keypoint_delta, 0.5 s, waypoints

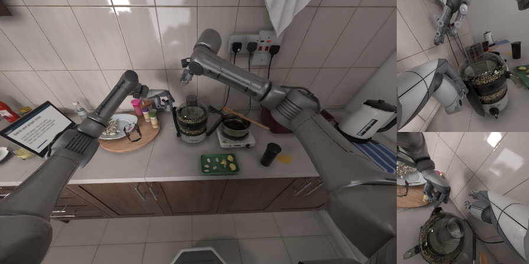R -37 295 602, -2 100 1, -45 -2 89, 42, tips 29 98 108, 28 150 110, 5 161 115, -18 147 114. L -152 414 628, 42 91 -7, -80 33 -51, 0, tips 22 -47 87, 19 -48 133, 7 -47 80, -11 -44 72. Base. Head -3 43. Camera 599, 0 69 73, 100 0 0

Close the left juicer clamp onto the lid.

R499499499482500538520502464t495457483i490406527m501388480r506401485 L501501500501499498501499499t500500500i500501499m500501500r500500501 B500499501
